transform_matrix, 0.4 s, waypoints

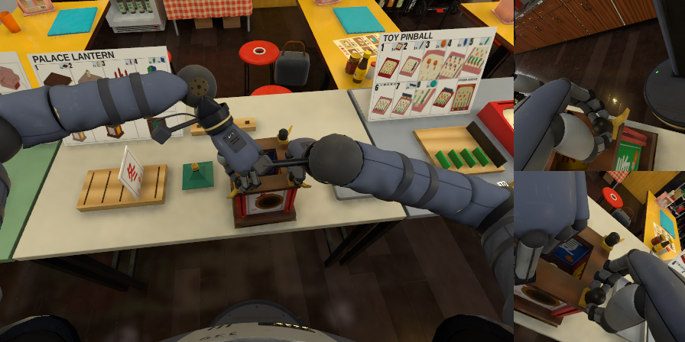R 432 -88 216, -1 -1 -100, 100 8 -1, 18, tips 15 31 124, 24 64 125, 6 63 124, -10 41 62, -21 40 55. L 414 40 216, 1 1 -100, 66 76 1, 17, tips 15 -31 123, 23 -63 125, 6 -64 124, -10 -40 62, -21 -40 56. Base. Head 0 56. Camera 122 0 694, 56 0 -83, 0 -100 0
right matrix: -0.084 0.996 -0.006 0.432 0.996 0.084 -0.006 -0.088 -0.006 -0.007 -1.000 0.216; gripper: 0.018; thumb: 0.015 0.031 0.124; index: 0.024 0.064 0.125; middle: 0.006 0.063 0.124; ring: -0.010 0.041 0.062; little: -0.021 0.040 0.055
left matrix: -0.755 0.655 0.006 0.414 0.655 0.755 0.006 0.040 0.000 0.008 -1.000 0.216; gripper: 0.017; thumb: 0.015 -0.031 0.123; index: 0.023 -0.063 0.125; middle: 0.006 -0.064 0.124; ring: -0.010 -0.040 0.062; little: -0.021 -0.040 0.056
base: 0.000 0.000 0.000
head: -0.002 0.978

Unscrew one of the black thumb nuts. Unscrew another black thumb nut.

right matrix: -0.740 0.672 0.000 0.432 0.672 0.740 -0.005 -0.088 -0.003 -0.004 -1.000 0.217; gripper: 0.003; thumb: 0.016 0.045 0.119; index: 0.023 0.056 0.122; middle: 0.006 0.057 0.122; ring: -0.010 0.041 0.059; little: -0.021 0.039 0.053
left matrix: -0.999 -0.032 0.000 0.414 -0.032 0.999 0.003 0.040 0.000 0.003 -1.000 0.217; gripper: 0.002; thumb: 0.017 -0.044 0.119; index: 0.022 -0.056 0.123; middle: 0.006 -0.059 0.122; ring: -0.010 -0.040 0.059; little: -0.021 -0.040 0.054
